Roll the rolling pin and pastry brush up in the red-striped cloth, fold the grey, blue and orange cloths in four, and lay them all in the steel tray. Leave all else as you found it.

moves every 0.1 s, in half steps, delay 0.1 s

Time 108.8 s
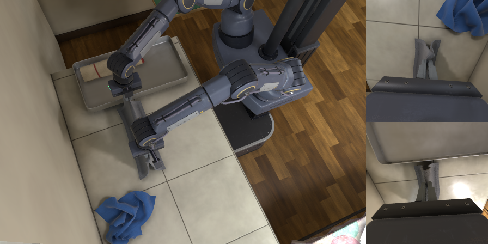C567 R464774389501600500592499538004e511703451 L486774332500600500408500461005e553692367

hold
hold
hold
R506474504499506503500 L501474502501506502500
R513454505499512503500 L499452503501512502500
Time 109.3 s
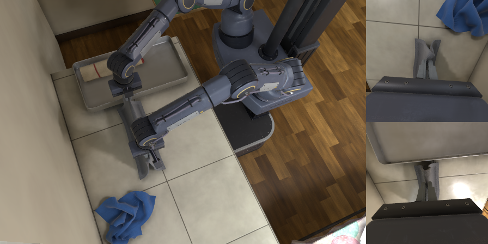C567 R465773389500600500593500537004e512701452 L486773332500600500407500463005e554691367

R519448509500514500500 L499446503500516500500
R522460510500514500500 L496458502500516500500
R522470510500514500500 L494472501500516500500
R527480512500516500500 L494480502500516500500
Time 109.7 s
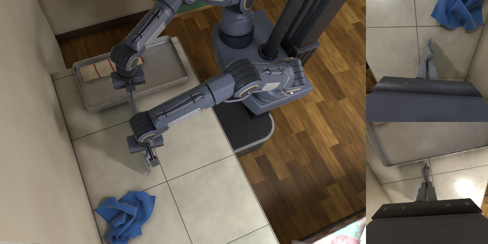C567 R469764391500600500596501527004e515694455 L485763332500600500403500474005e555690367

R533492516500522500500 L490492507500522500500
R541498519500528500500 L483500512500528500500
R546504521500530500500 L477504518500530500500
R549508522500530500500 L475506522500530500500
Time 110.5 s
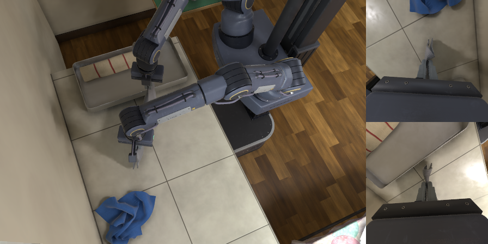C567 R486766397499600500599501488004e523681462 L478766337499600500401499513005e550696367

R517516499 L517516499
R521516498500500504500 L523516499502500504500
R527516497501500508500 L530514498501500508500
R536514498501500513500 L538512497501500513500
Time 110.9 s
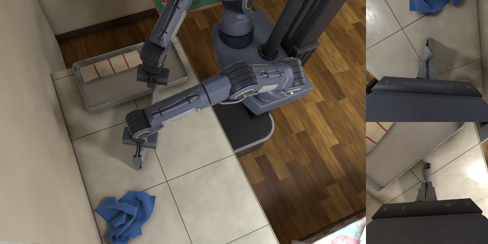C567 R490770397495600500599505487004e525680461 L482770337495600501401495513005e555691365

R546512495502500514500 L548512495502500514500
R552516495503500516500 L552516495503500516500
R559528494502500519500 L559526494502500519500
R562540493502500521500 L563538495502498521500
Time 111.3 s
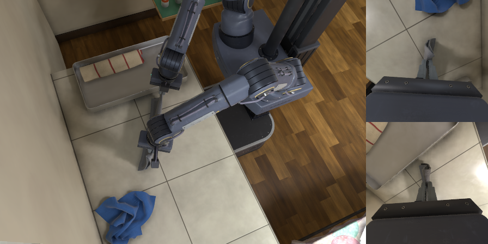C567 R501775395483599502598517487004e533676458 L493774335483599502402483513005e568681362

R565550494502500521500 L565548494502498521500e551482476
R563556495502500521500 L562556493502500521500e546492471
R561554495502500521500 L560556494502500521500e545500463
R559550494502500519500 L559550494502500519500
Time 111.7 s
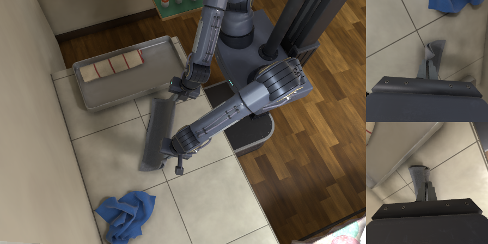C567 R514786394468595504594532488004e546676447 L506786334468595504406468512005e579679356

R554548494502500519500 L555546496503500518500
R549546496503500516500 L549544496503500516500
R542540497502500514500 L541540495502500514500
R536536498501500513500 L536536498501500513500
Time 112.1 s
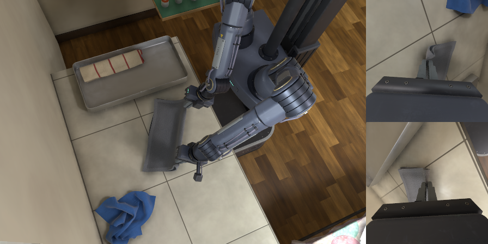C567 R525796392456590505589544488004e560681436 L517796332456590506411456511005e589682345

R534532498500500511500 L534532498501500513500
R528526499502500510500 L529526501502500510500e547534453
R515514500 L516514502501500506500
hold
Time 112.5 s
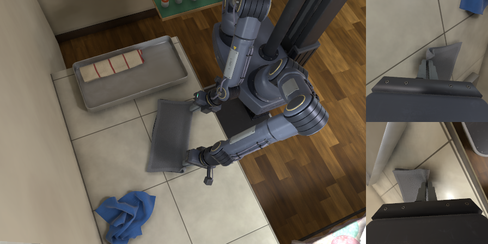C567 R530802391450586507586550489004e569686430 L523802332450586507414450511005e598688337

R502498504498500501500 L499498503
R502498504
hold
hold
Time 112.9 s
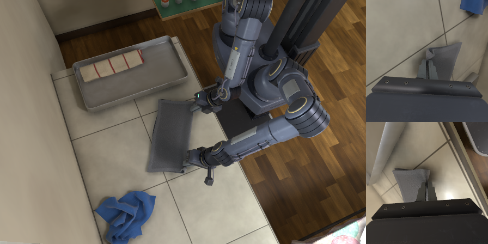C567 R530802392450586506586551489004e569686430 L523802332450586507414450511005e598688337

R501498502500500500520 L501498502500500500519
hold
hold
R501498502502500499500 L501496502e503504497
L501496502499502498500e504502498
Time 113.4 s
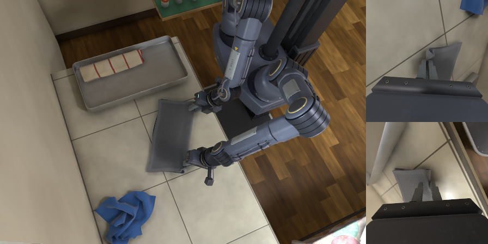C567 R530802392450586506586550489024e569686430 L523802332450586507414450511013e598688337

R503498501499500498500 L504498500
R517498504498500496500 L515498495498500496500
R533498505499500492500 L531498491499500494500
R540498507499500492500 L536496489499500492500
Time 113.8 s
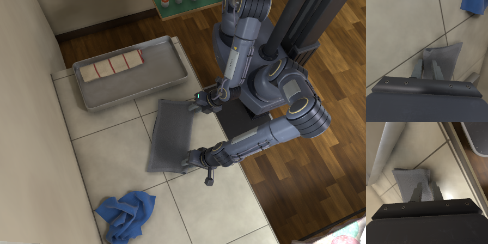C567 R533802392452588506587548489024e568685431 L525802331452588506413452512024e600687337

R535496506498500490500 L533496490498500490500
R521486504498500486500 L519486498498500486500
R506472499498500481500 L505472502498500479500
R497458499497500477500 L496458506497500477500
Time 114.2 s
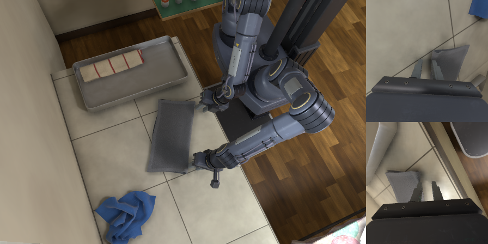C567 R538799392462593505592538488024e563681435 L530799329463593506408462512024e597682343

R494450496497500477500 L494448507496500480500
R491450495498500479500 L496450511498500479500
R489460496498498481522 L497460512498498479522
R482472495500488485500 L495472513499488483500
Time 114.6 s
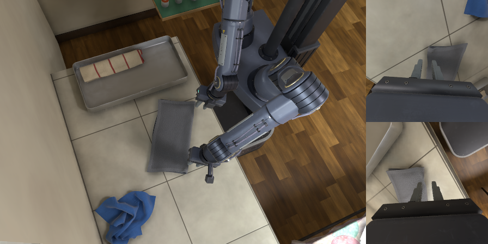C567 R537790391476597503596524488024e551676444 L529790330476597504404475512024e592676352

R473482492500476489500 L496480515500476489500
R462488493500470491500 L496486517501470493500
R452490490501470493500 L495488519501470493500
R443490490501470493500 L493490520503470492500
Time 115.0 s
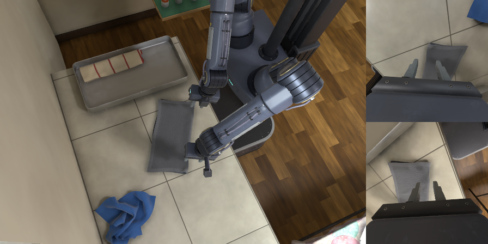C567 R530786389484599501599516506045e541678448 L528786333483599501402483495046e589673357

R436490488503470492500 L494490522503470492500
R432492488503470492500 L495490524501470493500e476494526
R432494488501470493500 L496492526500470491500
R432494488501470493500 L494494527502470490500
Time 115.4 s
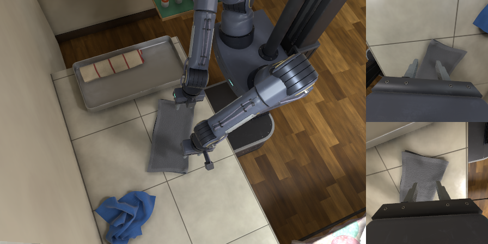C567 R516785386490600500596510528046e529683451 L527784338489599499404490472046e584672362

R436492488501470493500 L495494524503470492500
R442494488501470493500 L495494524501470493500
R447496488501470493500 L496494526501470493500
R457498490501470493500 L496496526503470492500
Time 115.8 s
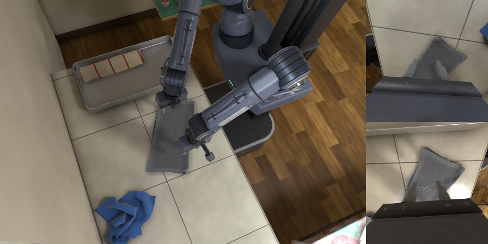C567 R502783383496600499587504549046e520691451 L525783343496600499413496451046e580671366

R466498493501470493500 L497498523503470492500
R479498492500470496500 L496498521501472497500
R484498489498470496500 L497498523501472502500
R488500488497470499500 L498500525502470504500
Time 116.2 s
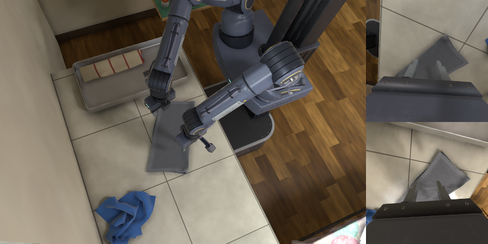C567 R495783380501600500574499568046e516697450 L524783347499600500426500433046e578671369

R488502488497472499500 L499502522502472504500
R492504486498472496500 L499502522501472502500
R493502483498472496500 L501502522503472501500
R497504482497472497500 L501504522503472503500
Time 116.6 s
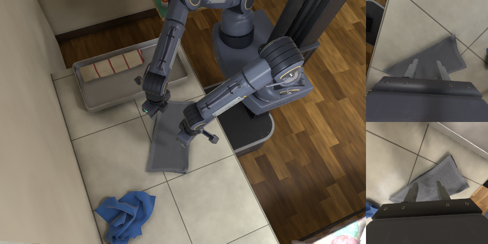C567 R493784377504600499557499582046e514702448 L523784352497600501442499418046e578670372

R498504481497472499500 L501504523502472504500
R501506482499472498500 L502504525502472504500
R502506480498472496500 L501506523502472504500
R504508479497470497500 L503508523501472502500
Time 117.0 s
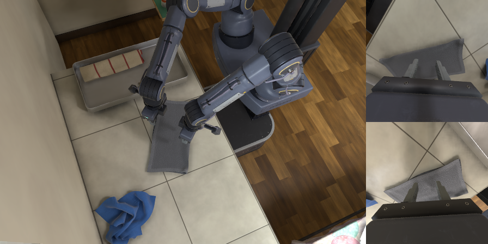C567 R492786372506600499536499593046e514707444 L524786357494600502464500407046e577669375

R508508477497470499500 L503508523501470502500
R511510476499472498500 L506510524502470504500
R512510477498474496500 L505510522502474504500
R510506487497484499500 L504506514501484502500
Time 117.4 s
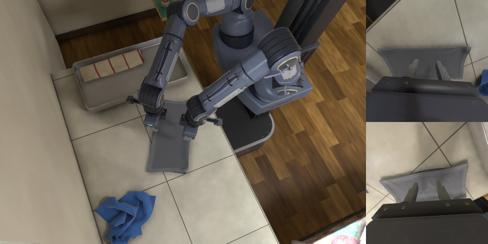C567 R494788367508600500517499598046e515713439 L524788361492600501482500402046e576669378

R506500498498494501500
hold
R501498502
R501502502 L501502502500500500500
